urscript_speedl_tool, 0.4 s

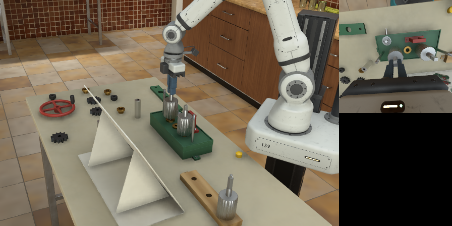R 30 595 1317, 0 100 0, 45 0 -89, 11. Base. Camera 776, 2 47 89, 100 -4 0

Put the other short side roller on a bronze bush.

speedl(in_tool([0.000, -0.001, 0.026, 0.00, 0.00, 0.00]), a=5)
rq_move(255)
set_base([0.000, 0.000, 0.000])
